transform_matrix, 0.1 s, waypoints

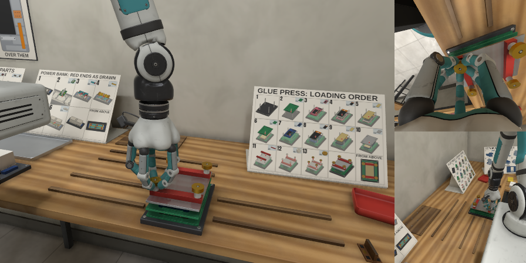R 218 -300 92, 0 0 -100, 26 -97 0, 21, tips 0 -18 145, 17 -5 145, 10 16 146, -11 14 145, -17 -7 145. Base. Camera -199 -474 361, 93 19 -32, 21 -98 4
matrix: 0.967 0.256 -0.001 0.218 0.256 -0.967 0.002 -0.300 0.000 -0.002 -1.000 0.092; gripper: 0.021; thumb: 0.000 -0.018 0.145; index: 0.017 -0.005 0.145; middle: 0.010 0.016 0.146; ring: -0.011 0.014 0.145; little: -0.017 -0.007 0.145
base: 0.000 0.000 0.000

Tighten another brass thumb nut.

matrix: 1.000 -0.002 -0.001 0.219 -0.002 -1.000 0.004 -0.301 -0.001 -0.004 -1.000 0.094; gripper: 0.007; thumb: 0.001 0.000 0.134; index: -0.008 0.005 0.127; middle: -0.003 -0.009 0.128; ring: 0.002 -0.009 0.128; little: 0.005 0.003 0.130
